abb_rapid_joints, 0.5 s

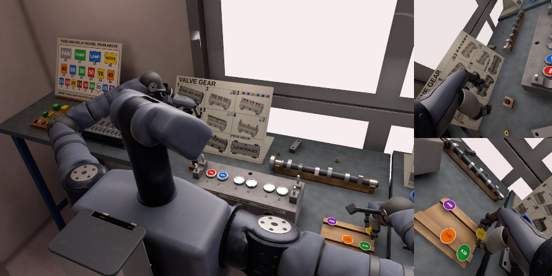R joints 68 93 -87 115 70 -37 19, 451 -425 31, 0 -1 -100, 98 19 0, 24, tips 15 28 124, 24 66 126, 7 67 125, -9 40 59, -21 40 53. L joints 88 60 -73 104 89 -68 5, 555 228 201, 0 1 -100, -78 63 0, 40, tips 14 -19 124, 24 -75 125, 6 -74 125, -10 -40 66, -21 -39 60. Torso joints 621. Base. Camera -323 -330 874, 71 39 -58, 43 -90 -8
T_ROB_R: MoveAbsJ [67.7,93.2,-86.6,115.1,70.3,-36.8,19.5], vmax, fine, tool0;
T_ROB_R: g_MoveTo 23.8;
T_ROB_R: Set_thumb [14.6,27.7,124.4];
T_ROB_R: Set_index [23.8,66.1,125.8];
T_ROB_R: Set_middle [6.6,66.9,124.9];
T_ROB_R: Set_ring [-9.4,39.9,58.6];
T_ROB_R: Set_little [-21.2,40.1,53.1];
T_ROB_L: MoveAbsJ [87.7,59.5,-73.5,103.7,88.8,-67.8,5.4], vmax, fine, tool0;
T_ROB_L: g_MoveTo 40.0;
T_ROB_L: Set_thumb [14.5,-19.5,123.8];
T_ROB_L: Set_index [23.8,-74.5,125.2];
T_ROB_L: Set_middle [6.4,-74.4,124.9];
T_ROB_L: Set_ring [-9.7,-40.3,66.1];
T_ROB_L: Set_little [-21.5,-39.2,59.8];
Set_torso [620.9];
Set_base [0.0,0.0,0.0];

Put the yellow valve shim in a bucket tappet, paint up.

T_ROB_R: MoveAbsJ [74.1,92.0,-75.8,124.6,73.3,-54.7,27.5], vmax, fine, tool0;
T_ROB_R: g_MoveTo 9.2;
T_ROB_R: Set_thumb [15.4,34.4,123.4];
T_ROB_R: Set_index [23.2,61.4,124.2];
T_ROB_R: Set_middle [6.6,64.9,124.8];
T_ROB_R: Set_ring [-10.0,42.6,57.6];
T_ROB_R: Set_little [-21.2,40.6,51.7];
T_ROB_L: MoveAbsJ [87.7,59.5,-73.5,103.6,88.8,-67.8,5.4], vmax, fine, tool0;
T_ROB_L: g_MoveTo 40.2;
T_ROB_L: Set_thumb [14.7,-19.7,123.8];
T_ROB_L: Set_index [23.8,-74.7,125.3];
T_ROB_L: Set_middle [6.3,-74.1,124.8];
T_ROB_L: Set_ring [-9.7,-40.4,66.2];
T_ROB_L: Set_little [-21.3,-39.2,59.8];
